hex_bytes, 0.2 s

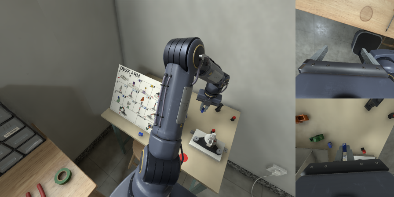R 315 610 476, 0 100 1, 90 0 -43, 11. L -444 479 -348, 0 100 0, 41 0 91, 110. Base. Camera 714, 0 74 67, 100 0 0

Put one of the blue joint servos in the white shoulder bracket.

5B486C70B8058158ACFFF8037FB803800800800000800800800
